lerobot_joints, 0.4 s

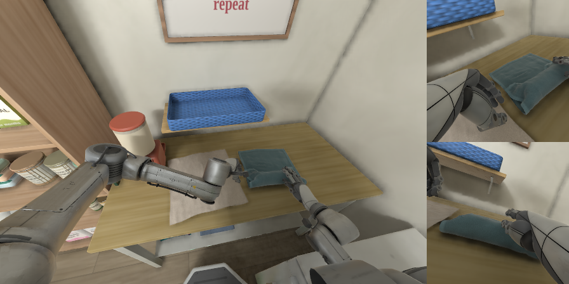R joints -33 33 -5 125 12 -21 38, 419 -386 33, 48 28 -83, 87 -20 44, 39, tips 30 105 101, 29 155 105, 5 166 109, -19 156 105. L joints 68 22 -94 114 18 -65 116, 486 -177 102, -10 -36 -93, -96 27 0, 20, tips 16 -32 134, 25 -68 136, 7 -69 135, -11 -69 132. Torso joints 831. Base. Camera 136 -13 674, 72 -9 -69, -13 -99 0
{"right_j1.pos": -32.7, "right_j2.pos": 32.6, "right_j3.pos": -4.7, "right_j4.pos": 125.4, "right_j5.pos": 11.9, "right_j6.pos": -21.2, "right_j7.pos": 38.2, "right_grip.pos": 38, "right_thumb_x.pos": 30.5, "right_thumb_y.pos": 104.7, "right_thumb_z.pos": 101.0, "right_index_x.pos": 29.0, "right_index_y.pos": 154.6, "right_index_z.pos": 105.0, "right_middle_x.pos": 5.0, "right_middle_y.pos": 165.8, "right_middle_z.pos": 109.5, "right_ring_x.pos": -18.7, "right_ring_y.pos": 156.1, "right_ring_z.pos": 105.3, "left_j1.pos": 67.6, "left_j2.pos": 21.6, "left_j3.pos": -94.2, "left_j4.pos": 113.6, "left_j5.pos": 18.4, "left_j6.pos": -65.5, "left_j7.pos": 115.7, "left_grip.pos": 19, "left_thumb_x.pos": 15.6, "left_thumb_y.pos": -32.5, "left_thumb_z.pos": 134.2, "left_index_x.pos": 24.6, "left_index_y.pos": -68.4, "left_index_z.pos": 135.6, "left_middle_x.pos": 6.6, "left_middle_y.pos": -68.9, "left_middle_z.pos": 135.2, "left_ring_x.pos": -11.1, "left_ring_y.pos": -69.2, "left_ring_z.pos": 131.7, "t1.pos": 830.6, "forward.pos": 0.0, "left.pos": 0.0, "turn_left.pos": 0.0}

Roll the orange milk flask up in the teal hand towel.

{"right_j1.pos": -31.4, "right_j2.pos": 31.7, "right_j3.pos": -5.5, "right_j4.pos": 122.3, "right_j5.pos": 11.9, "right_j6.pos": -19.6, "right_j7.pos": 37.2, "right_grip.pos": 38, "right_thumb_x.pos": 30.8, "right_thumb_y.pos": 104.9, "right_thumb_z.pos": 101.4, "right_index_x.pos": 29.1, "right_index_y.pos": 154.8, "right_index_z.pos": 104.9, "right_middle_x.pos": 5.0, "right_middle_y.pos": 166.1, "right_middle_z.pos": 109.2, "right_ring_x.pos": -19.3, "right_ring_y.pos": 156.1, "right_ring_z.pos": 106.0, "left_j1.pos": 67.6, "left_j2.pos": 21.6, "left_j3.pos": -94.2, "left_j4.pos": 113.6, "left_j5.pos": 18.4, "left_j6.pos": -65.5, "left_j7.pos": 115.7, "left_grip.pos": 20, "left_thumb_x.pos": 15.3, "left_thumb_y.pos": -31.8, "left_thumb_z.pos": 134.1, "left_index_x.pos": 24.6, "left_index_y.pos": -68.4, "left_index_z.pos": 135.6, "left_middle_x.pos": 6.7, "left_middle_y.pos": -68.9, "left_middle_z.pos": 135.5, "left_ring_x.pos": -11.1, "left_ring_y.pos": -68.7, "left_ring_z.pos": 131.7, "t1.pos": 830.6, "forward.pos": 0.0, "left.pos": 0.1, "turn_left.pos": 0.0}
